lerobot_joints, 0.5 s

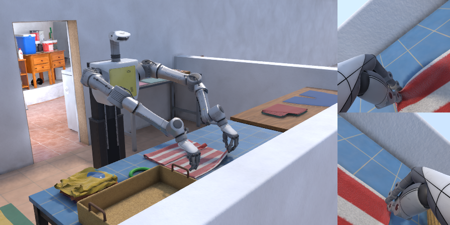R joints 81 28 -109 58 62 -34 75, 860 -135 50, 0 0 -100, 100 0 0, 0, tips 18 49 133, 26 58 136, 6 49 132, -11 55 131. L joints 75 34 -98 60 57 -37 67, 858 192 46, 0 0 -100, -100 -1 0, 0, tips 17 -40 135, 26 -54 136, 4 -52 136, -11 -51 131. Torso joints 748. Base. Camera 1906 -1326 810, -69 67 -28, 71 71 -3
{"right_j1.pos": 80.9, "right_j2.pos": 28.0, "right_j3.pos": -109.0, "right_j4.pos": 57.9, "right_j5.pos": 61.8, "right_j6.pos": -34.2, "right_j7.pos": 74.8, "right_grip.pos": 0, "right_thumb_x.pos": 18.4, "right_thumb_y.pos": 48.7, "right_thumb_z.pos": 132.5, "right_index_x.pos": 26.5, "right_index_y.pos": 57.8, "right_index_z.pos": 136.3, "right_middle_x.pos": 5.9, "right_middle_y.pos": 48.7, "right_middle_z.pos": 132.2, "right_ring_x.pos": -11.3, "right_ring_y.pos": 54.9, "right_ring_z.pos": 131.3, "left_j1.pos": 74.8, "left_j2.pos": 33.9, "left_j3.pos": -98.0, "left_j4.pos": 59.6, "left_j5.pos": 56.9, "left_j6.pos": -37.2, "left_j7.pos": 67.4, "left_grip.pos": 0, "left_thumb_x.pos": 16.7, "left_thumb_y.pos": -40.3, "left_thumb_z.pos": 135.3, "left_index_x.pos": 25.9, "left_index_y.pos": -53.6, "left_index_z.pos": 135.5, "left_middle_x.pos": 4.0, "left_middle_y.pos": -52.4, "left_middle_z.pos": 135.5, "left_ring_x.pos": -11.3, "left_ring_y.pos": -51.1, "left_ring_z.pos": 131.1, "t1.pos": 747.5, "forward.pos": 0.0, "left.pos": 0.0, "turn_left.pos": 0.0}

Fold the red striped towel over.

{"right_j1.pos": 82.6, "right_j2.pos": 33.0, "right_j3.pos": -109.2, "right_j4.pos": 67.5, "right_j5.pos": 50.3, "right_j6.pos": -36.4, "right_j7.pos": 85.9, "right_grip.pos": 0, "right_thumb_x.pos": 18.4, "right_thumb_y.pos": 48.1, "right_thumb_z.pos": 132.1, "right_index_x.pos": 25.5, "right_index_y.pos": 53.8, "right_index_z.pos": 135.6, "right_middle_x.pos": 6.0, "right_middle_y.pos": 54.5, "right_middle_z.pos": 135.0, "right_ring_x.pos": -11.3, "right_ring_y.pos": 55.1, "right_ring_z.pos": 131.3, "left_j1.pos": 75.1, "left_j2.pos": 39.2, "left_j3.pos": -96.5, "left_j4.pos": 69.2, "left_j5.pos": 47.3, "left_j6.pos": -39.5, "left_j7.pos": 75.3, "left_grip.pos": 0, "left_thumb_x.pos": 22.6, "left_thumb_y.pos": -82.3, "left_thumb_z.pos": 113.8, "left_index_x.pos": 18.8, "left_index_y.pos": -31.6, "left_index_z.pos": 124.6, "left_middle_x.pos": 5.5, "left_middle_y.pos": -41.2, "left_middle_z.pos": 129.1, "left_ring_x.pos": -11.3, "left_ring_y.pos": -51.1, "left_ring_z.pos": 131.1, "t1.pos": 747.3, "forward.pos": -0.1, "left.pos": 0.1, "turn_left.pos": 0.0}
